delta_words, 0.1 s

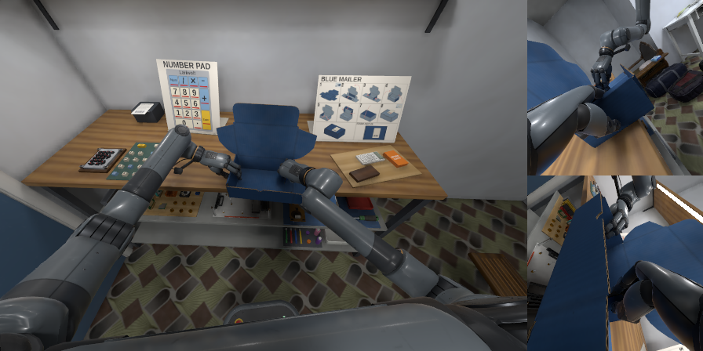R 92 531 460, 6 83 56, -82 -28 50, 0, tips 10 40 121, 24 51 124, 6 53 126, -14 43 56. L -138 545 463, 36 93 -1, -93 36 8, 19, tips 17 -50 122, 28 -92 124, 6 -79 124, -13 -41 56. Base. Head -6 49. Camera 1434, 0 76 66, 100 0 0

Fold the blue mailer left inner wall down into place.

R left 1 down 14 away 2 tipnear 2t509524489i499485493m500482490r500500500 L right 1 down 9 away 1 tipnear 1 tipleft 1 close 15t500498499i499509501m500506499r500498501 B500500500 E499500
